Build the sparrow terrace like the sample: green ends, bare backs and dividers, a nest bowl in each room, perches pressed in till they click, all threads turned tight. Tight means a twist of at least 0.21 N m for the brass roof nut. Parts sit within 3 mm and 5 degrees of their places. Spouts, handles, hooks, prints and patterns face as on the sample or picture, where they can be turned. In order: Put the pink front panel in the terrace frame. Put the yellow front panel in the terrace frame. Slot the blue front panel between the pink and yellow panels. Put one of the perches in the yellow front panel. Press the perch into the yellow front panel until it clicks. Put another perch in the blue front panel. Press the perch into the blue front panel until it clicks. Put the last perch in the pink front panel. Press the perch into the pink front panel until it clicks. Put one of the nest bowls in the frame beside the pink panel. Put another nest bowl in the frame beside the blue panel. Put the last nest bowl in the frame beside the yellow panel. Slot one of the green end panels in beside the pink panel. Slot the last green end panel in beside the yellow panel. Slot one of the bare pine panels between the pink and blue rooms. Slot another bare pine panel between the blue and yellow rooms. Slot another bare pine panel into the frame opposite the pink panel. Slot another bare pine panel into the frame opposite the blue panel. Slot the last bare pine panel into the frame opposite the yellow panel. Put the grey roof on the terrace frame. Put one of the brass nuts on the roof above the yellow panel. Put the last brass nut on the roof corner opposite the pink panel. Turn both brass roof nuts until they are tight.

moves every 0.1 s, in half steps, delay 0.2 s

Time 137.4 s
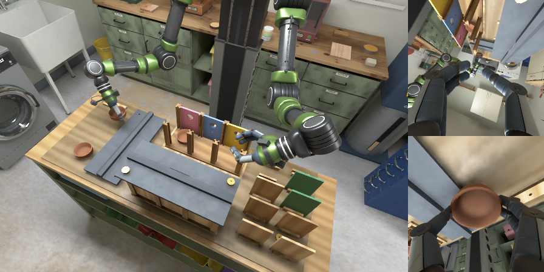C551 R402702449507600506442500581072t500456645i512545647m488545647e459660508 L532634353443558558445525421021t500520646i512482646m488481646e580635412

R614440481495496497500
R616440478495494497500
R616442476495492497500
R615444474495492497500
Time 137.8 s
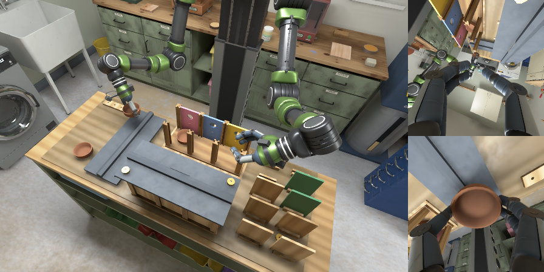C551 R423691445508600504440501580072t500456645i512545647m488545647e469663512 L532634353443558558445525421021t500520646i512482646m488481646e580635412

R615446472496490499500
R616448470493488497500
R618452468495486497500
R617456464495484497500
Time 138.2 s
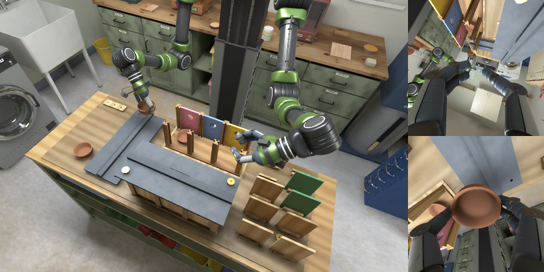C551 R443682441508600502436504577072t500456645i512545647m488545647e475664514 L532634353443558558445525421021t500520646i512482646m488481646e580635412

R616462460498482498500
R617468456498480498500
R619474451498478498500
R618482449500476498500
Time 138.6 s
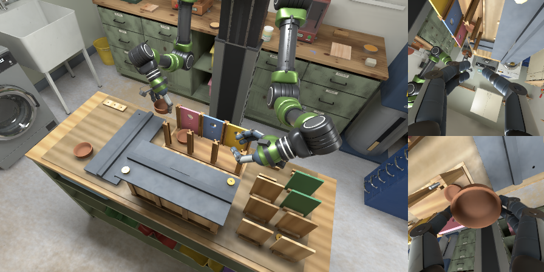C551 R464674434509600500429506570072t500456645i512545647m488545647e478665513 L532634353443558558445525420021t500520646i512482646m488481646e580635412

R617492445502476500500
R617502443502476502500
R614512440503474504500
R610524441505474503500
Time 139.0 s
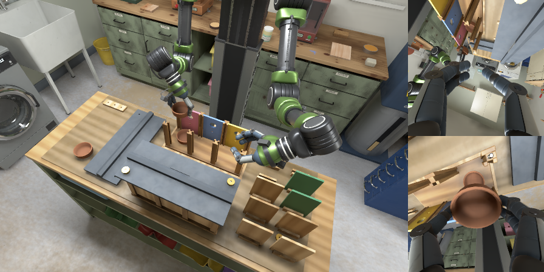C551 R485670425509600502420506560072t500456645i512545647m488545647e480663506 L532634353443558558445525420021t500520646i512482646m488481646e580635412

R601544443505476503500
R588566449505480503500
R556592466503486504500
R527610484
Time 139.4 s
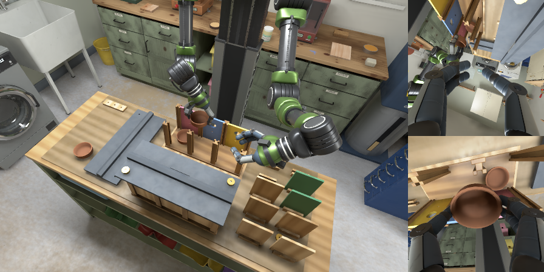C551 R505675415505600507412502547072t500456645i512545647m488545647e485661495 L533634352443558558445525420021t500520646i512482646m488481646e580635412

R506618499
R499614504
R497596507
R497578507
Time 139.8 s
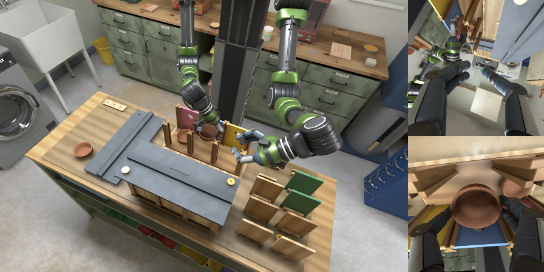C551 R513692410503600509409499541072t500456645i512545647m488545647e487661496 L533634352443558558445525420021t500520646i512482646m488481646e580635412

R499560506
R501550506
R501532506
R499516504
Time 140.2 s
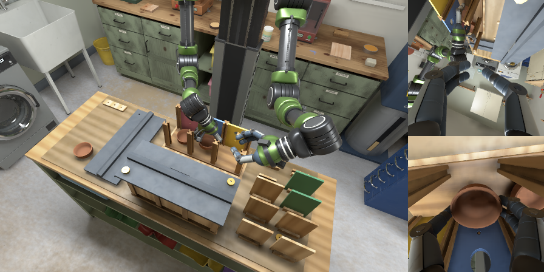C551 R513708410503600508409500541072t500456645i512545647m488545647e487662499 L533634353443558558445525420021t500520646i512482646m488481646e580635412

hold
hold
hold
hold
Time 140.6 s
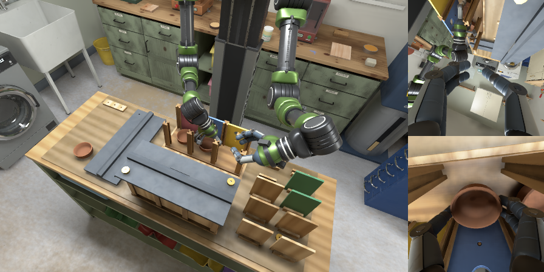C551 R513712411503600508409500541072t500456645i512545647m488545647e487662500 L533634353443558558445525420021t500520646i512482646m488481646e580635412

hold
hold
R497498505
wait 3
R500504502
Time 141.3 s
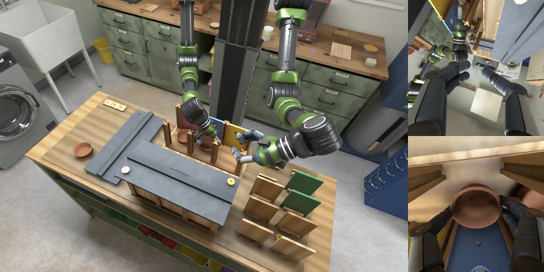C551 R512712411503600508409500541072t500456645i512545647m488545647e487662500 L533634353443558558445525420021t500520646i512482646m488481646e580635412

R501510504
R501514504498500502500
R501514504
hold
hold
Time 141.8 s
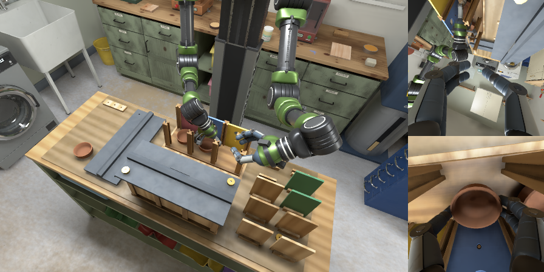C551 R513714411503600508409500541072t500456645i512545647m488545647e487662500 L533634352443558558445525420021t500520646i512482646m488481646e580635412

hold
R498494502
R498492502
R500496502
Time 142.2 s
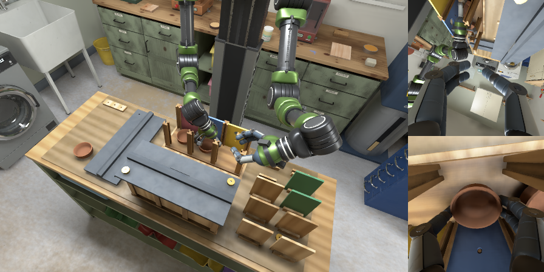C551 R513715411502600508409499541072t500456645i512545647m488545647e487662501 L533634353443558558445525420021t500520646i512482646m488481646e580635412

R502502502
R502504502
hold
hold
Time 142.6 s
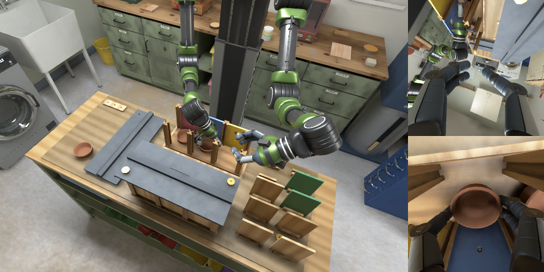C551 R513715411502600508409499541072t500456645i512545647m488545647e487662501 L533634353443558558445525420021t500520646i512482646m488481646e580635412

hold
Rt500507500i500494500m500494500
Rt500501500i500500501m500500501
Rt500499500i500502500m500502500
Rt500497500i500503500m500503500
Rt500496500i500503500m500503500
Rt500492500i500506500m500506500
Rt500494500i500504500m500504500
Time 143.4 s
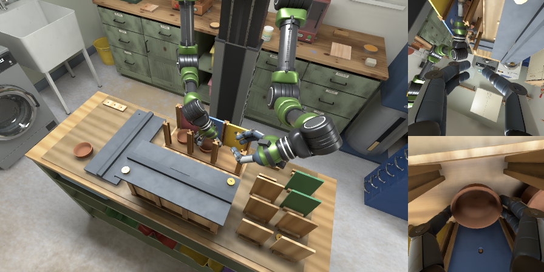C551 R513715411502600508409499541077t500453645i512548647m488548647e487662500 L533634353443558558445525420021t500520646i512482646m488481646e580635412

hold
hold
hold
R500486502
R500462502
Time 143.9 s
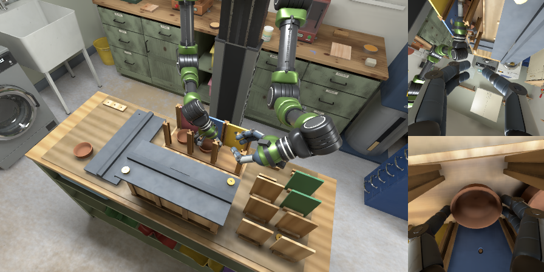C551 R513715411502600508409499541088t500447645i512552647m488552647e487662501 L533634353443558558445525420021t500520646i512482646m488481646e580635412

R498432500
R498406500
R496386499502500500500
R495374497
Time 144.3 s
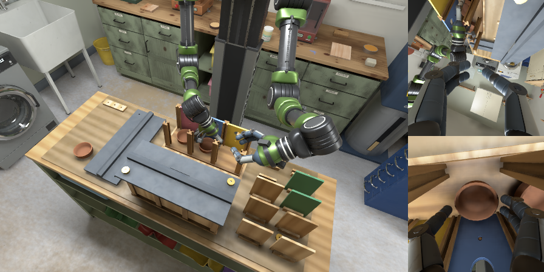C551 R513708411502600507409499541088t500447645i512552647m488552647e487662500 L533634353443558558445525420021t500520646i512482646m488481646e580635412

R482374502502504500500
R457384511504514501500
R425406522506524501500
R399430527507532503500
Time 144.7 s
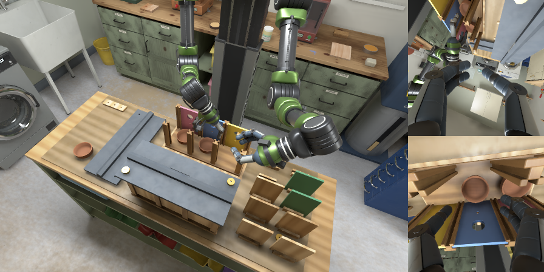C551 R511686410503600508410499543088t500447645i512552647m488552647e487660495 L533634352443558558445525421021t500520646i512482646m488481646e580635412

R381454526507538503500
R372470522507542503500
R369484517505544503500t500493501i500508500m500508500
R367494511501544506500
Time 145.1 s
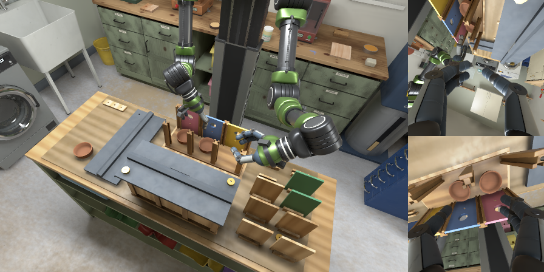C551 R494674414504599511420496560088t500447645i512552647m488552647e483660494 L533634353443558558445525420021t500520646i512482646m488481646e580635412

R367506507499544506500t500494500
R368512505497544507500
R368520505497544507500
R368526503497542507500
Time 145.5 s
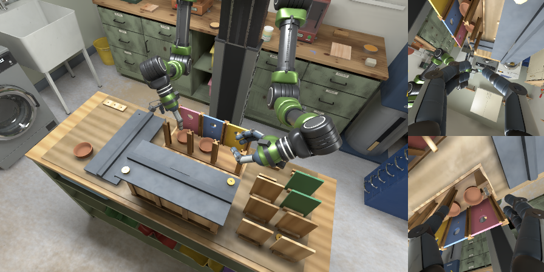C551 R470674415505599511439494579102t500440646i512559647m488559647e477660496 L533634353443558558445525420021t500520646i512482646m488481646e580635412

R370530502497542507500
R371534500497542507500
R373538499497544507500
R373540499497544507500
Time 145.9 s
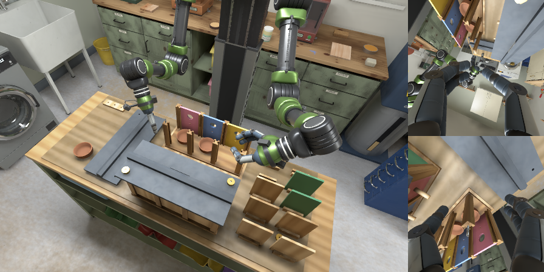C551 R447678415504600508462494592103t500440645i512559647m488559647e472660497 L532634353443558558445525420021t500520646i512482646m488481646e580635412

R375542497495544507500
R376546493495544507500
R377548488495544505500
R378550484496544503500
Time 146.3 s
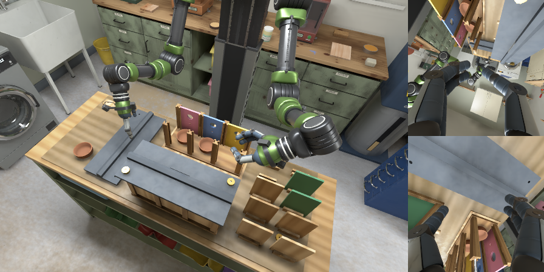C551 R425686414503600506488495599103t500440645i512559647m488559647e466659497 L532634353443558558445525420021t500520646i512482646m488481646e580635412

R379548480496544501500
R381550475496542501500
R381550475494542501500
R380550473494542499500
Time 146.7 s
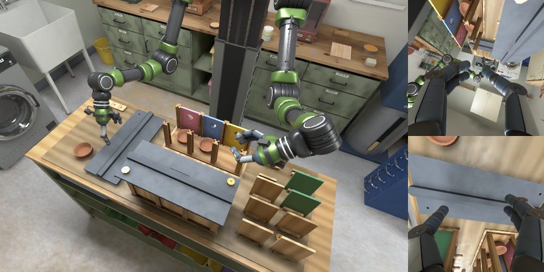C551 R403695411504600503515496599103t500440645i512559647m488559647e459656493 L532634353443558558445525420021t500520646i512482646m488481646e580635412

R381548475493542497500
R379544478493542497500
R392538483493538497500
R414530489495530497500
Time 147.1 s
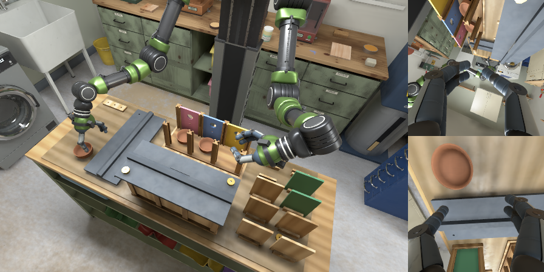C551 R382704406506600499540498592103t500440645i512559647m488559647e447648486 L532634353443558558445525420021t500520646i512482646m488481646e580636412

R443518493496520499500
R473508495498512500500
R492502500
hold
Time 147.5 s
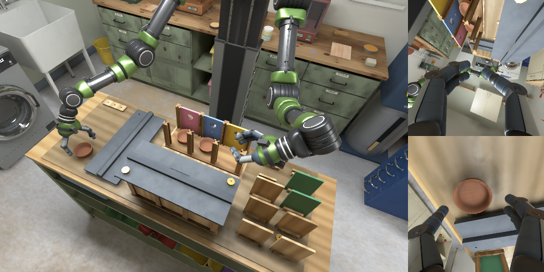C551 R367709404508600496555499583103t500440645i512559647m488559647e435637480 L532634353443558558445525420021t500520646i512482646m488481646e580636412

hold
hold
hold
hold
hold
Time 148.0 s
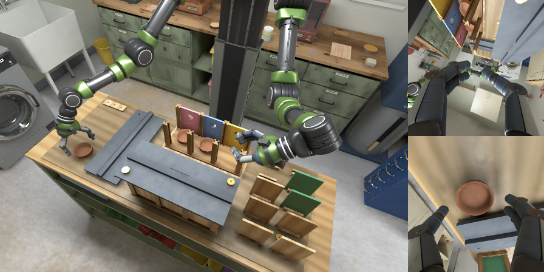C551 R366710403507600495557500582103t500440645i512559647m488559647e434636479 L532634353443558558445525420021t500520646i512482646m488481646e580636412

hold
R505496503
hold
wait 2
R502514502
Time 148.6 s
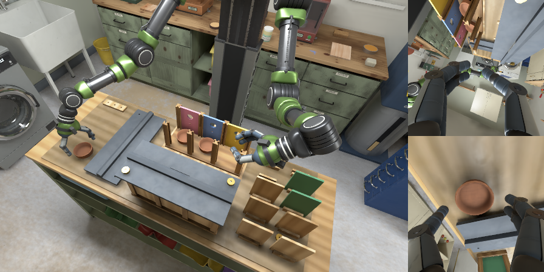C551 R366709403507600495557500582103t500440645i512559647m488559647e435636479 L532634353443558558445525420021t500520646i512482646m488481646e580636412

R502528500t500505500i500497499m500497499
R502538500i500496499m500496499
R502536500i500496500m500496500
R502532500t500503500
R502526502498500500500t500501500i500498500m500498500
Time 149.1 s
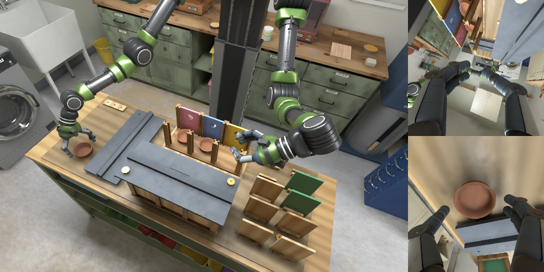C551 R366714403507600496557500582097t500443645i512557646m488557646e433634478 L532634353443558558445525420021t500520646i512482646m488481646e580636412

R503516504
Ri500499500
hold
Rt500505500i500495500m500495500
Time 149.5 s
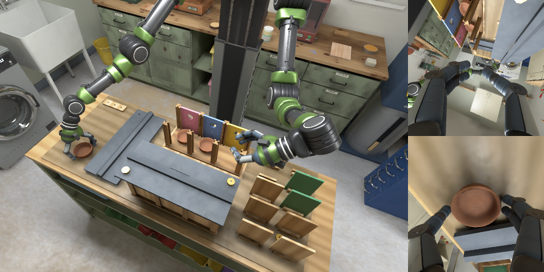C551 R366719403507600495557500583092t500445645i512554646m488554647e431630475 L532634353443558558445525420021t500520646i512482646m488481646e580636412

Rt500512500i500488500m500488500
Rt500507500i500495500m500495500
Rt500505500i500497500m500496500
Rt500509500i500494500m500493500
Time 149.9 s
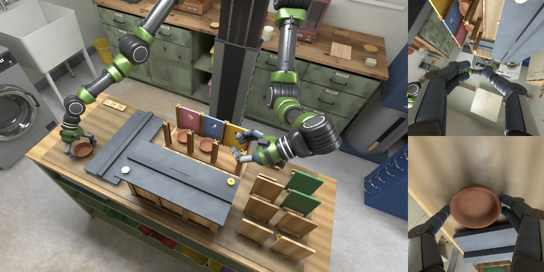C551 R366719403507600495557500582084t500449645i512550647m488550646e431630475 L532634353443558558445525420021t500520646i512482646m488481646e580636412

Rt500514499i500489500m500489500
R505492503m500489500
R505472503t500514498i500489499m500487499
R511450502500498500500t500514499i500488499m500487499
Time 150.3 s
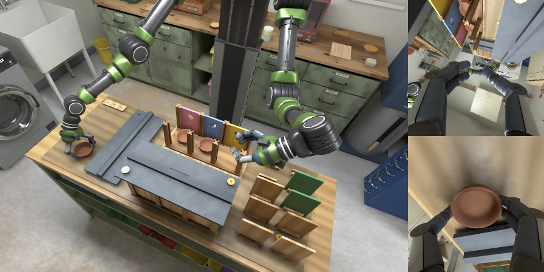C551 R366719403507600495557500582073t500455645i512545647m488546647e431630475 L532634353443558558445525420021t500520646i512482646m488481646e580636412

R531436502500492500500
R555430501500484498500
R587432505501474496500
R608432507501468496500
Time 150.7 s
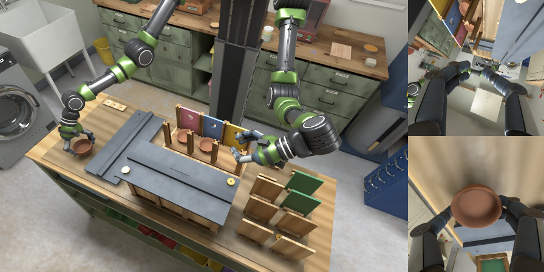C551 R369712403507600495554500584072t500456645i512544647m488545646e435636479 L532634353443558558445525420021t500520646i512482646m488481646e580636412

R619434514501464496500
R621432520502462498500
R619430525500460498500
R617428525500458498500
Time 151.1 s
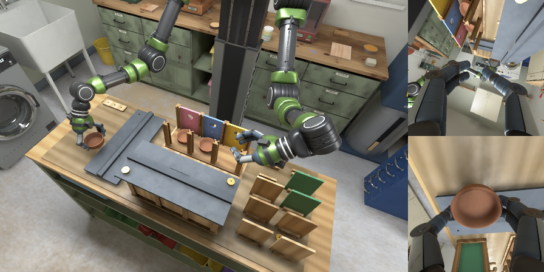C551 R387700404510599497538499593072t500456645i512544647m488545646e446647485 L532634353443558558445525421021t500520646i512482646m488481646e580636412

R615428525500456500500
R617428521498456500500
R617430515498456500500
R620432506498456498500
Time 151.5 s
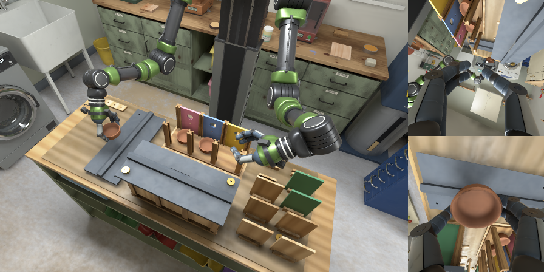C551 R408688409509600499513499599072t500456645i512544647m488545646e456654491 L532634353443558558445525421021t500520646i512482646m488481646e580635412

R622436497498456498500
R625440493497456496500
R626446488497456496500
R628450486499458496500
